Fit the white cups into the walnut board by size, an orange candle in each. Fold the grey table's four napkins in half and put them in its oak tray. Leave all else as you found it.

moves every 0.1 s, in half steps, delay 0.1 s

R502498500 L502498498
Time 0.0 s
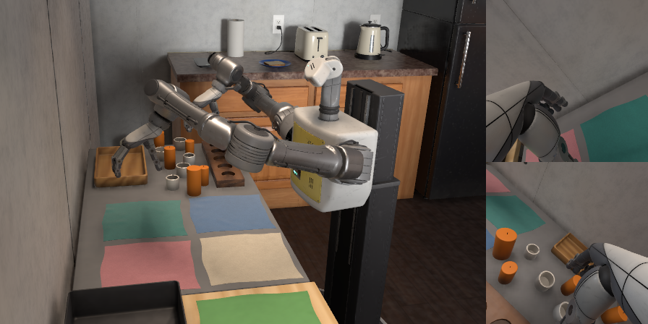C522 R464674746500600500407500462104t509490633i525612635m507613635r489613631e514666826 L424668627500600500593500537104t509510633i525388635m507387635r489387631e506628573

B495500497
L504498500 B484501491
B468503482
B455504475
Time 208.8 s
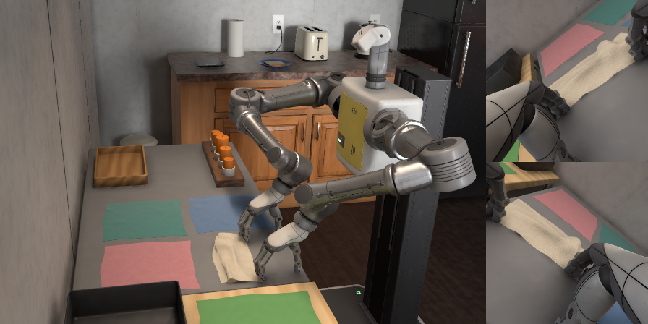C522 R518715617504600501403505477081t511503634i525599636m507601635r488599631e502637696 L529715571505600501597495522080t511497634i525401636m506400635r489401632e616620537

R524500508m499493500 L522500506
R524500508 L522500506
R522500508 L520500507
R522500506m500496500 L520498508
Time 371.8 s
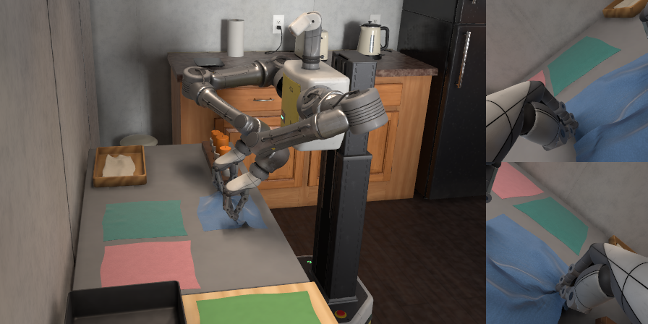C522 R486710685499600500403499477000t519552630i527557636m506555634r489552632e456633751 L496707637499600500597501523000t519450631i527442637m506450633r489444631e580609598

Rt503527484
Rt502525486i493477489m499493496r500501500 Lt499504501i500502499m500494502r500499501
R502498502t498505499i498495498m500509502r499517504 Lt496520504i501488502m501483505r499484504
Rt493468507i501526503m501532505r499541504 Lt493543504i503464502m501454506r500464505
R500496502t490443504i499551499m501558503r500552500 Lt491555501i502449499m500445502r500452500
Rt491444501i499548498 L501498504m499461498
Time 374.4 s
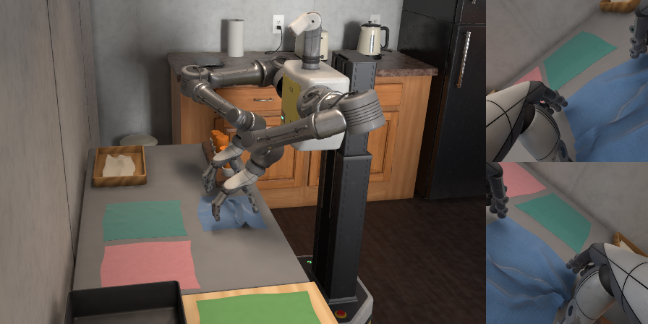C522 R487706685508600502403508477104t509490633i525613635m507613635r488613631e454632755 L497706638508600502597492522104t509510633i525388635m506388636r489387631e579610598

R502496502 L503498504502500498500
R502496502499500496500 L503498504499500496500
R503496504499500496500 L501498504499500496500
R503498504501500496500 L501498504
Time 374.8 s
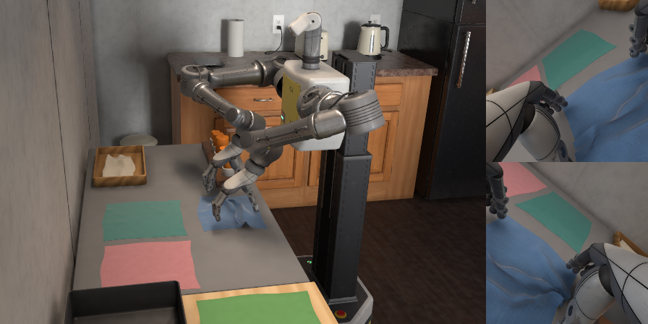C522 R487706685509600503403510477104t509490633i525613635m507613635r488613631e454632755 L497706638510599503597490522104t509510633i525388635m506388636r489387631e578610598

R505500503 L503498504502500498500
R507500503500500498500 L505500503501500496500
R507500503499500496500
R505498503501500496500 L503500504500500498500
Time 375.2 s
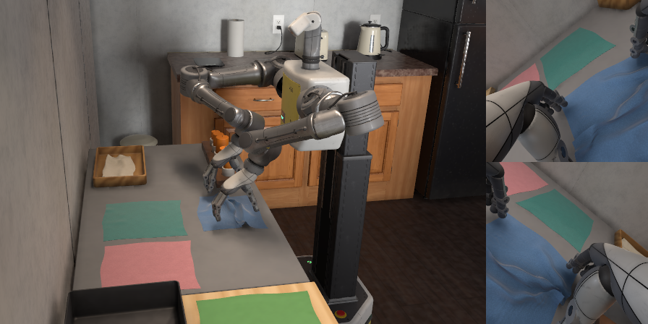C522 R488706686512599503403512477104t509490633i525613635m507613635r488613631e454632755 L497706638512599503597487522104t509510633i525388635m506388636r489387631e578610598

L501498506500500498500
R502500502500500498500 L503498506501500496500
R504500501500500498500
R505500503502500498500
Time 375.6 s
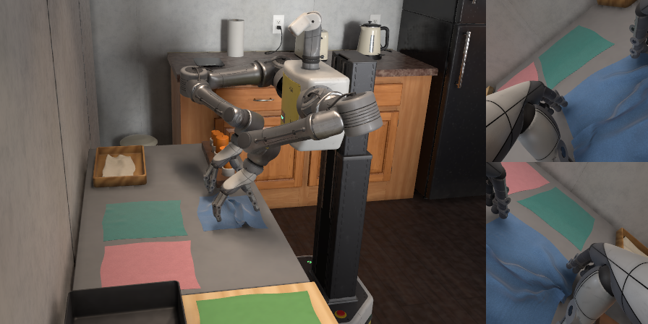C522 R488706686515599503404515478104t509490633i525613635m507613635r488613631e453633756 L498706639515599503596485522104t509510633i525388635m506388636r489387631e577611597

R505498503502500498500 L500500502500500498500
R505498503500500498500 L503500504
R503500504500500498500
hold
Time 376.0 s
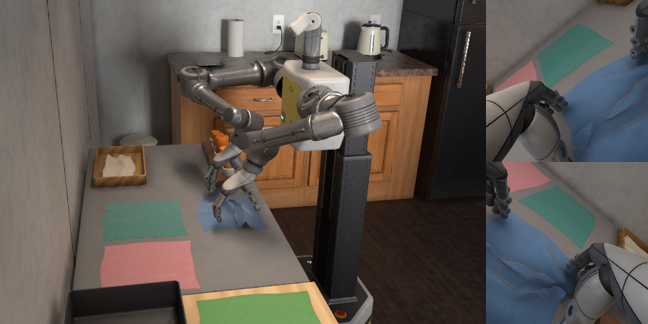C522 R489706686516599504404517478104t509490633i525613635m507613635r488613631e453633756 L498706639516599504596483522104t509510633i525388635m506388636r489387631e577611597

L502498502500500498500
R502498502
R502498502500500498500
L501498504
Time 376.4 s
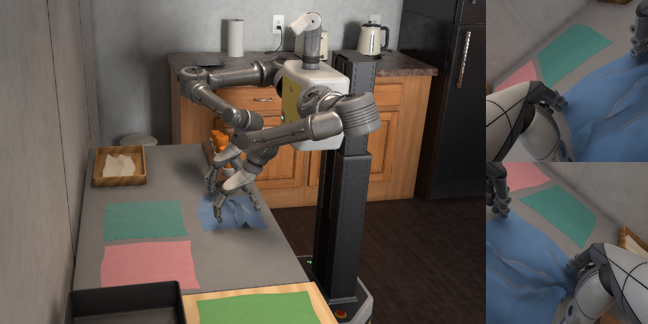C522 R489706686517598504404517478104t509490633i525613635m507613635r488613631e453634756 L498706639517598504596482522104t509510633i525388635m506388636r489387631e576611597

hold
hold
hold
R500500502 L502500502
R500504502 L500504502
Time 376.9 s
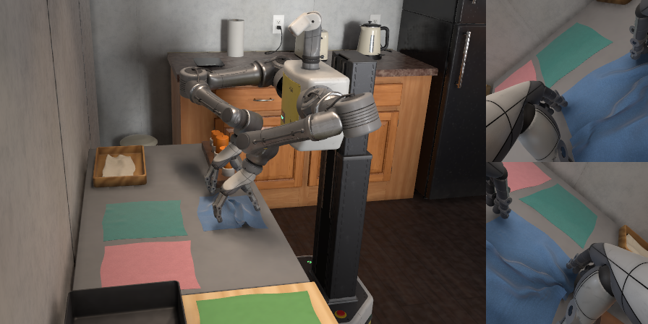C522 R489706686518598504404518478104t509490633i525613635m507613635r488613631e453634756 L498706639517598504596482522104t509510633i525388635m506388636r489387631e576611597

R503510504 L500510502
R503514504 L500514502
R502516502 L502514502
R502516502 L503514504
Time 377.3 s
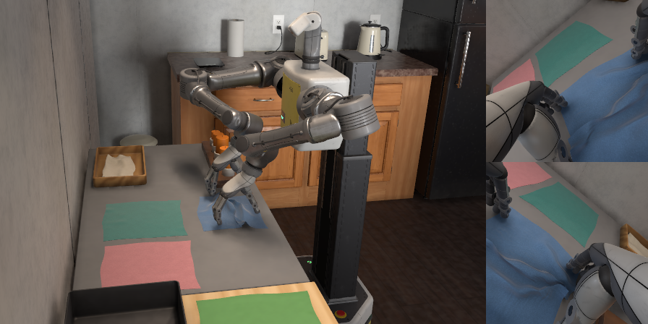C522 R489709686518598504404518478104t509490633i525613635m507613635r488613631e453635756 L498709639517598504596482522104t509510633i525388635m506388636r489387631e575613597

R502516502 L503514504
R500514502 L500514502
R500512502 L500510502
R500508502e502516500 L500506502
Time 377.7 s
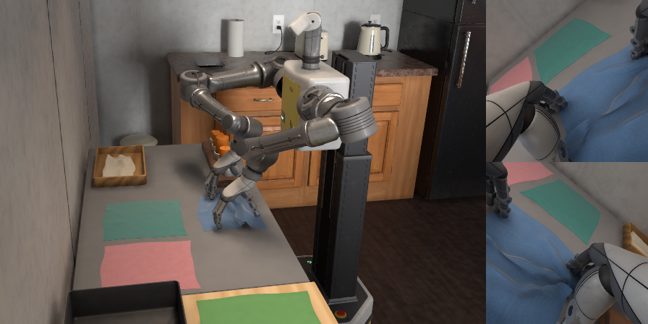C522 R489712686518598504404518478104t509490633i525613635m507613635r488613631e453637756 L498712639517598504596482522104t509510633i525388635m506388636r489387631e574615596

R500502502
L500502502
R496502501 L498502500
R492500500 L494500499m500499499
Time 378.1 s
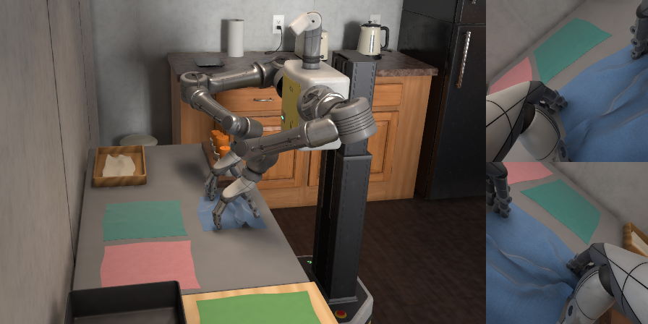C522 R489713686517598504404518478104t509490633i525613635m507612635r488613631e453639756 L498713639517599503596483522104t509510633i525388635m506388636r489387631e573615596

R487500498m499502501 L492500500
R485500497 L489500498m500497499
R483500497m500506500 L489500498m500496500
R481502497m500508499 L487500496m500495500
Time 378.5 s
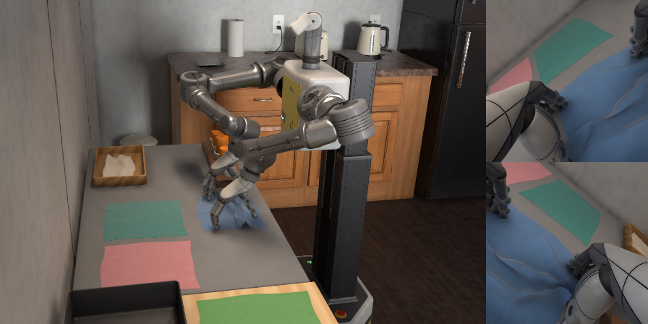C522 R487713685517598504404518478104t509490633i525613635m506607636r488613631e453638757 L496713638517598504596483522104t509510633i525388635m506390635r489387631e572616596

R481502495m500509499 L487500496
R481502495m500510499 L487500496m500494500
R481500495m501511499 L487500496m500494500
R479502496m501511499 L485500497m500493500
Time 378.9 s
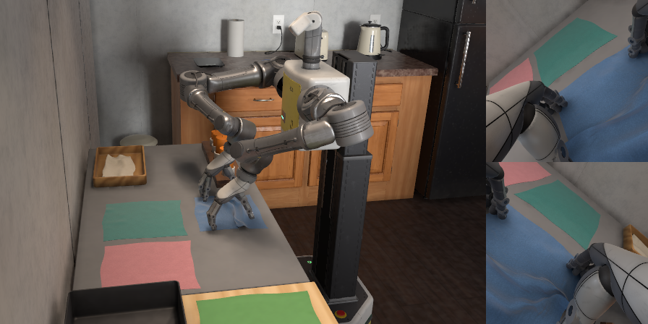C522 R484713684517598504404518478104t509490633i525613635m506608636r488613631e453638758 L494713637517598504596483522104t509510633i525388635m507390635r489387631e571617595

R479502496m501510499 L485500497
R479502496m501510498 L485500497m500493499
R481502495 L487502496m500493499
R481502495 L487502496
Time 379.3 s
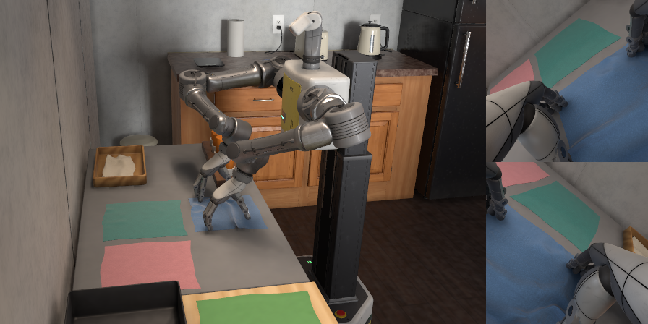C522 R479713683517598504404518478104t509490633i525613635m507613635r488613631e452638759 L490713636517598504596483522104t509510633i525388635m507388635r489387631e569618595

R483502497 L487500496
R483500497 L487500496
R485500499 L491500498
R489502498m500505500 L494500499
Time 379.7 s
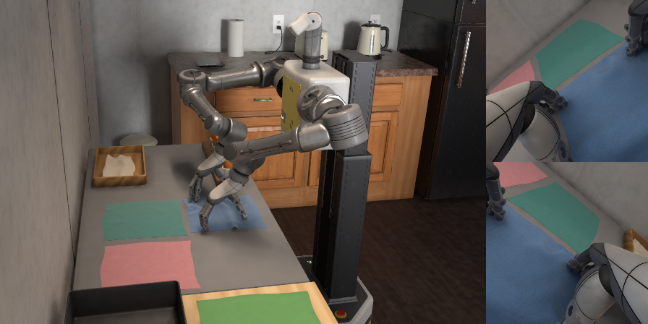C522 R476713682517598504404518478104t509490633i525613635m507616634r488613631e452637759 L488713635517598504596483522104t509510633i525388635m507387635r489387631e568619595

R492502500m500504500 L496502501m499495499
R494500501m500504500 L496500501
R496498503 L498498500
R498494502m500504500 L500494500m499497500
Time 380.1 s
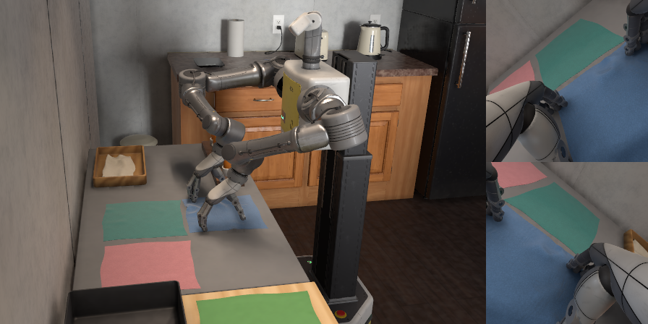C522 R474713681517598504404518478104t509490633i525613635m507614635r488613631e451637760 L487713635517598504596483522104t509510633i525388635m506384635r489387631e567620595

R500488502 L502486502
R502482502m500499500 L503482504m500502500
R503480504m500496500 L503480504m501504500
R503480504m500495500 L501480504m501504500
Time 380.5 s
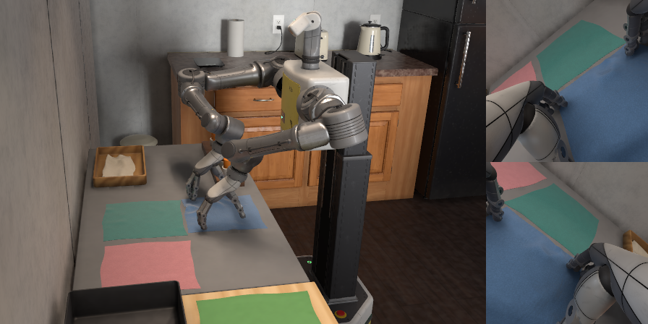C522 R474711681518598504404518478104t509490633i525613635m507618635r488613631e451636760 L487711635517598504596482522104t509511633i525388635m506383635r489387631e568618595

R500484502 L500484502
R500488502 L500488502
hold
hold
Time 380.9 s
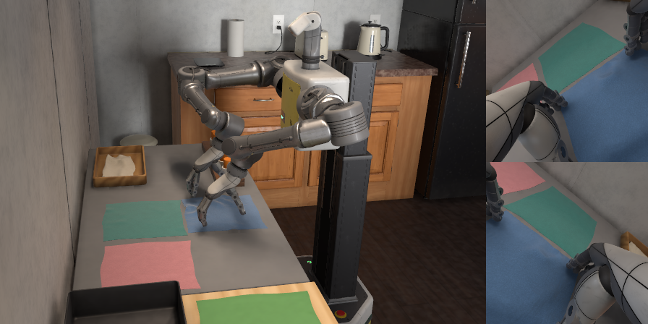C522 R474708681518598504404518478104t509490633i525613635m507613635r488613631e451634761 L487708635517598504596482522104t509510633i525388635m507387635r489387631e569617595

R502498502
hold
Rt501504500i500498500m500498500r500498500 Lt501494501i500505501m500503501r500502500
Rt501507501i500495501m500494500r500494500 Lt501491501i500508501m500507501r500506500
R503498504500500502500t501509500i500492500m500491500r500491500 L503498504t502489501i500511501m500509501r500509500
Rt502510500i500491500m500490500r500490500 L503498504500500502500t502490500i500510500m500510500r500510500
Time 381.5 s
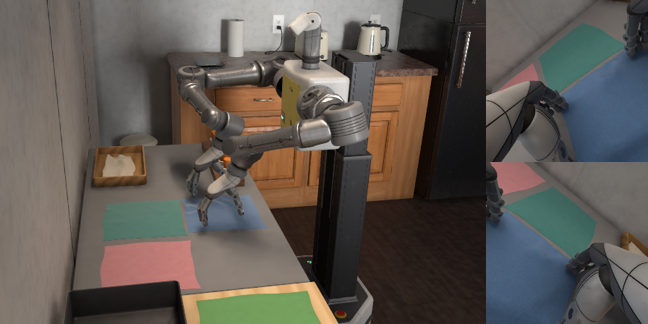C522 R474708681518598504404518478098t510495634i525609635m506609635r488609631e451634760 L487708635517598504596482522094t510503634i524394636m507392636r489391631e569617595

R505500503498500502500t502510500i500490500m500489500r500490500 L505498503t502490500i500510500m500511500r500510500
R505500503498500502500t502511500i500490500m500489500r500490500 L505498503500500502500t501494500i500510500m500511500r500510500
R505500503499500504500t501506500i500490500m500494500r500495500 L505498503499500504500t501494500i500504500m500510500r500505500
R507500505499500504500t501505500i500496500m500495500r500495500 L505500503t501495501i500504500m500504500r500505500
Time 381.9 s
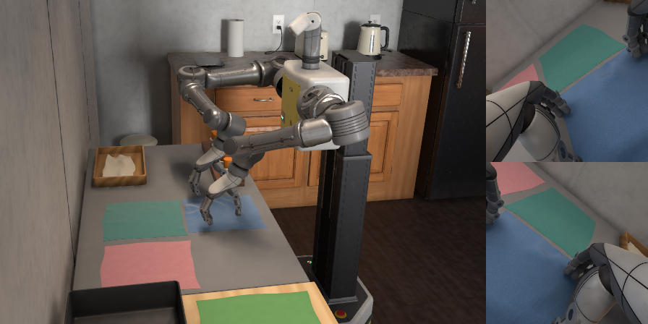C522 R475708681516599504404516478071t512508634i525595636m506595635r489596631e451634760 L487708635516599504596484522070t512493634i524408636m506405636r489404631e570616595

R509500504499500504500t500501500m500499500r500495500 L505500503499500504500t500497500i500501499r500505500
R507500505499500504500t500508500i500497500m500497500 L505500505499498504500t500489499i500507499m500502499
R507500505499500506500t500501500i500499500m500499500r500499500 L507500505499498506500t500499500i500501500m500502500r500502500
R507500507499500506500t500503500i500498500m500499500r500499500 L507500505499500506500
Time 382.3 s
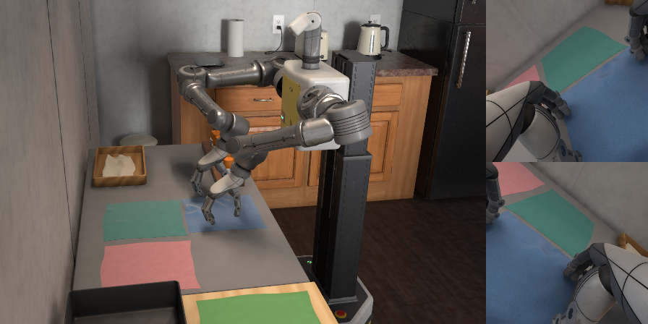C522 R476708682513599503403513478062t513513634i525591635m506592635r489591631e452633759 L488708635513599503596487523058t513484634i524412635m506409635r489409631e571616596

R509500506499500506500t500498500m500498500 L507500505499500506500
R509500504499500506500t500498500 L505500505499500504500
R509500504499500506500m500499500 L505500503497500505500t500501500
R509500504499498504500 L507500503497500507500
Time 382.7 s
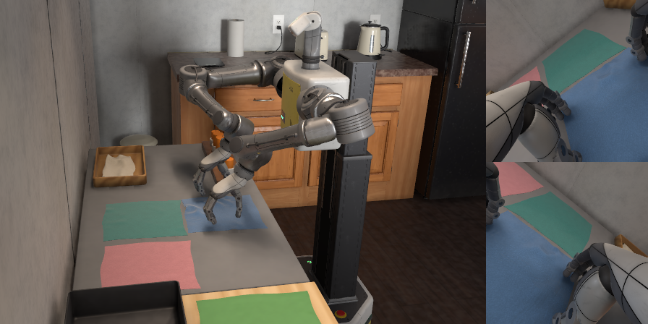C522 R477709682508600502403508478062t512512634i525590636m506590635r489591631e452632758 L489709636509600503597491523061t512488634i524410635m506410636r489409631e572615596

R509500506499500504500 L507500503499500506500
R509500506497500507500 L507500505499500504500
R509502504497500507500 L507500505499500504500
R507502505499500506500 L507500505499500506500
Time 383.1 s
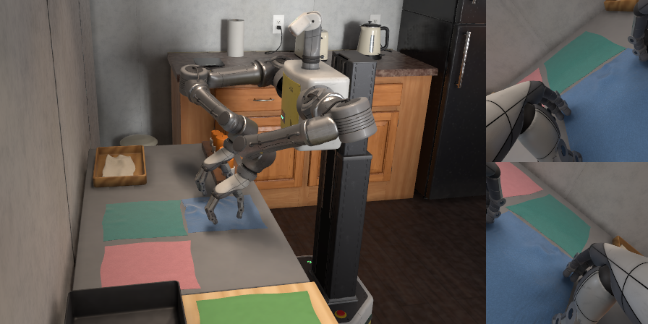C522 R479709683504600501403504477063t512512634i525590636m506590635r489590631e453632756 L490709636505600501597495523062t512488634i524410635m506410636r489409631e574615596

R507500505499500506500 L505500505499500506500
R509502504e503510495 L505502505497500505500
R509504504499500504500 L507506503497500505500
R507508505 L505508503
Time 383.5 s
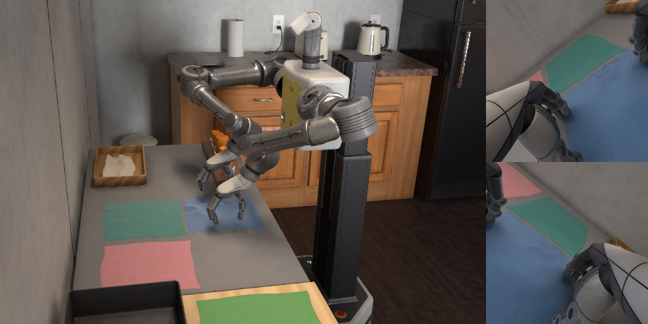C522 R480710684501600500403501477063t512512634i525590636m506590635r489590631e454632755 L490710636501600500597499523062t512488634i524410635m506410636r489409631e574614596

R505510503 L505510503500500502500
R503510504500500502500 L502510502
R501510504 L500510502
R500508502 L500508502
